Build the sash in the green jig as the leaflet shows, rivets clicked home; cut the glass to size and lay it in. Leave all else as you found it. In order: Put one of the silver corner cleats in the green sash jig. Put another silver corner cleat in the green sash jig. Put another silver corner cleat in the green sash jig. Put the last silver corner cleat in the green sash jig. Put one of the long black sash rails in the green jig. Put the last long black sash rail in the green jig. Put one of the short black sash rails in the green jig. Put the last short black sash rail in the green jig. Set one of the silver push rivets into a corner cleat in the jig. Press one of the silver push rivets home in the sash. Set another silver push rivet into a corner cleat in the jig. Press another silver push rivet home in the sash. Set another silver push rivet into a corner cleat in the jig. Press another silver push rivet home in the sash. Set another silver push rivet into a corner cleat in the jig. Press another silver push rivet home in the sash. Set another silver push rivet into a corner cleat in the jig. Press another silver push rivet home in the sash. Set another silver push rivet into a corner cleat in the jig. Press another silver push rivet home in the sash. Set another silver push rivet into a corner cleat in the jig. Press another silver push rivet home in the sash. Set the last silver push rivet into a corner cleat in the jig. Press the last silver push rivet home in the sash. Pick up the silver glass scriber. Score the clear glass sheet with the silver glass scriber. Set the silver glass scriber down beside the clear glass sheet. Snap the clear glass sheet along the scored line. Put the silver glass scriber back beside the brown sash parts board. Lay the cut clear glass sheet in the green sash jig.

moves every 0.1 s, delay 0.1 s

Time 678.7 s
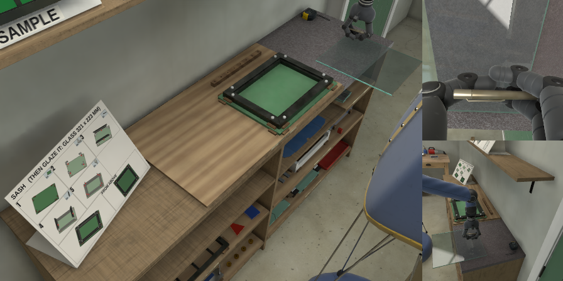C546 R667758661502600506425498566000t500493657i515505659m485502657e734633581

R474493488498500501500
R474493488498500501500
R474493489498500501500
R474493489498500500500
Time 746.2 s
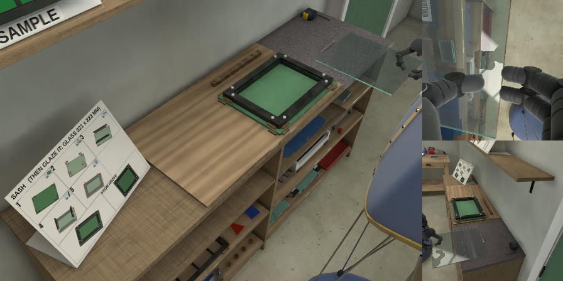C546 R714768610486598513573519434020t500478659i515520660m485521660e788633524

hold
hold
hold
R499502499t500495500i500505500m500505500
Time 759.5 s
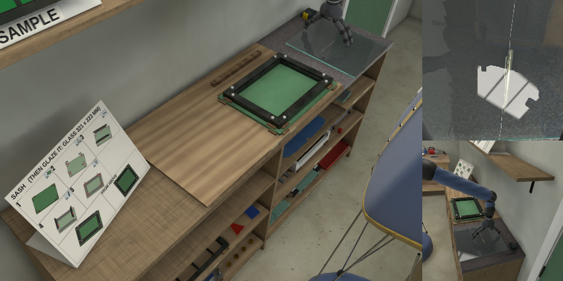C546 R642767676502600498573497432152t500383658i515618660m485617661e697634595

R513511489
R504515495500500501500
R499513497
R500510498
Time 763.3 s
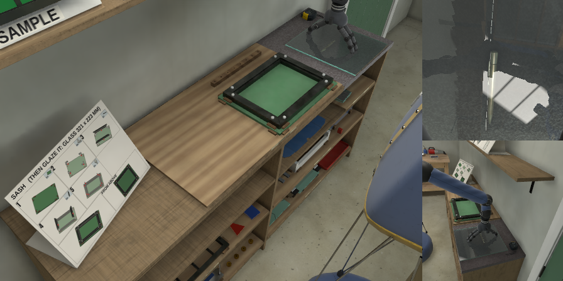C546 R645773674502600498574497433152t500379654i515620659m485620659e696637595

hold
R501521499t500506506i500496502m500497502
R501522499t500507507i500496502m500497502
R501528499498500497500
R500534499t500508507
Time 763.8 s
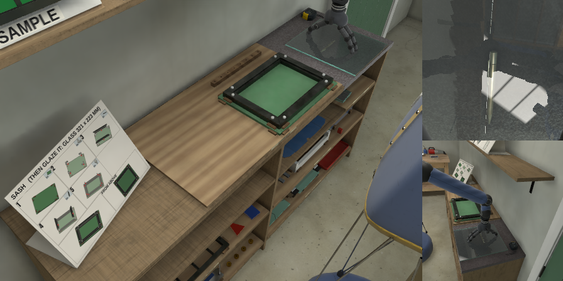C546 R645773673503600498574497433152t500378654i515620659m485620659e695637596

R499501501500500500500t500509508i500495502m500496502
Rt500509509i500495503
Rt500508507
Ri500501500m500501500
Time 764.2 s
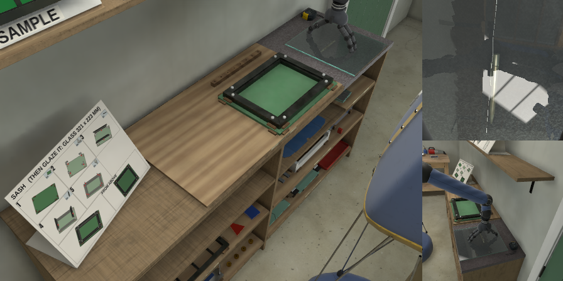C546 R645772675501600498574498433152t500382658i515616661m485617661e698637595

hold
R500510496
R501525496498500497500t500504503i500499500
R501535496497500496500
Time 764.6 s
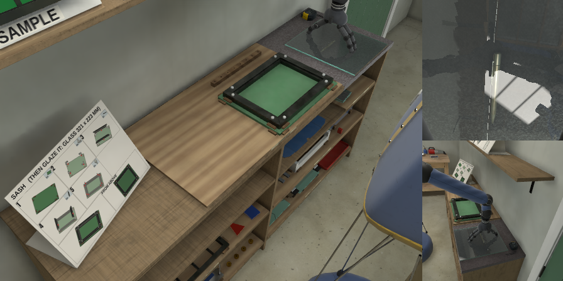C546 R644773675502600498574497433152t500382658i515619659m485620659e696637595

R501536496t500504503i500498501m500497502
R500502502500500500500t500506505i500498501m500496502
R501501502i500498501m500496502
Rt500506505
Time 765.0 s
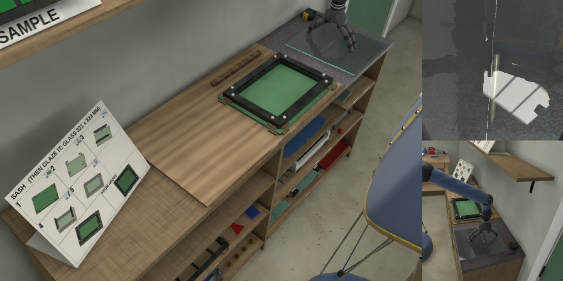C546 R645773676502600498574497433152t500383658i515617661m485618660e696637595

Ri500499500m500499501
Ri500499500
R500506497t500504503i500501500
R500513497t500504503e488511502
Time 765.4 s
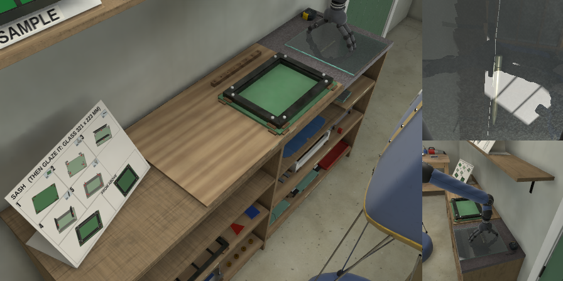C546 R645773676503600498574497433152t500383658i515617661m485618660e696637595

R500521497e489519502
R501528497t500503503i500499501e490526502
R501533497i500498501e489526501
R500502502500500500500t500504504i500498501e497501501
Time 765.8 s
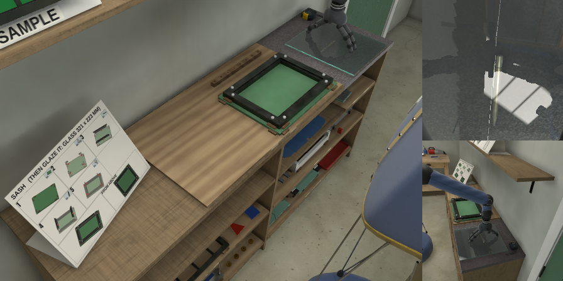C546 R644773676502600499574498433152t500380656i515620659m485619659e697642595

Re499496500
Rm500499501
Rm500499501
Rt500502502
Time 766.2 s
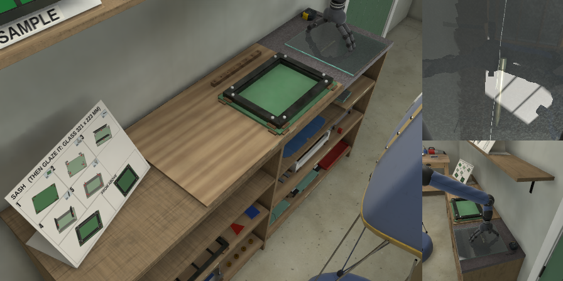C546 R644773677502600499574498433152t500382658i515618660m485619660e698641595

R501503496
R501494497i500501500
R500482497499501500500t500502501
R500474495499510500500
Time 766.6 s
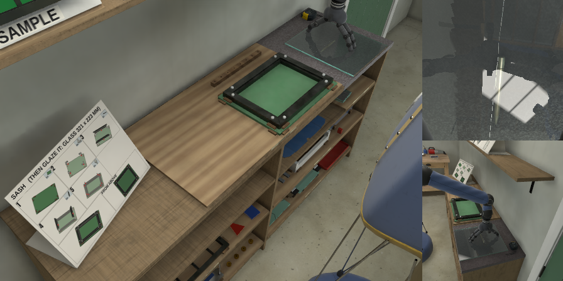C546 R644770677501600499573498432152t500383658i515619660m485618660e700639594

R501472491498520500500t500500499
R501480489497530501500t500498498
R501490488496538502500m500500499
R500495487495542502500t500498499
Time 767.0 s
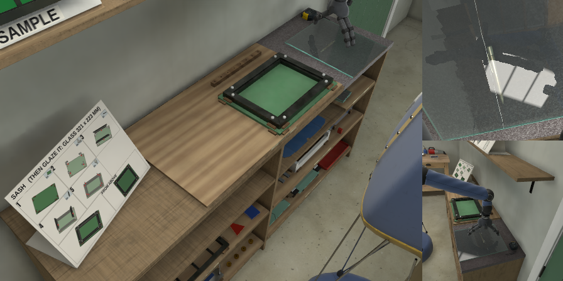C546 R644762673498600495537496407152t500382657i515619660m485618660e706638593

R500496487495542501500e501501501
R501496487494541500500m500502499
R500494487494541500500
R501495486494541499500
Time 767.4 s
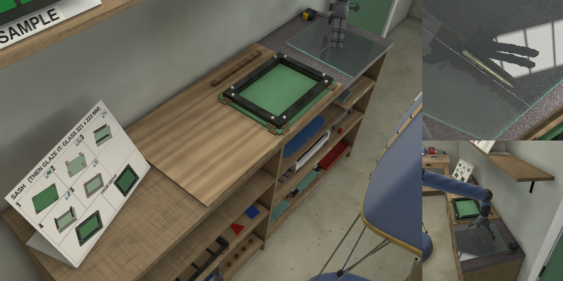C546 R644760668494599490482489402152t500381657i515619660m485617661e709638592

R502495486493542499500
R501496487492541499500
R500495488492541499500
R501496487492541497500
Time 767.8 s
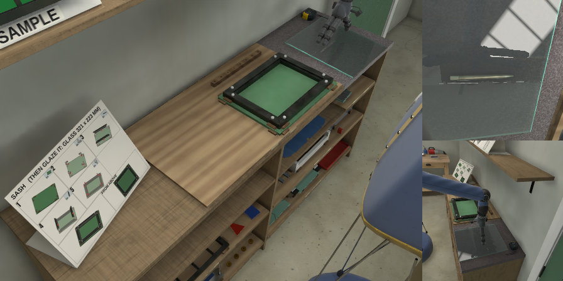C546 R644759662487598485422481441152t500381657i515619660m485619660e715640590

R501495486491541497500
R500495486490540497500
R501495487490540496500
R501496487489540495500e500499500
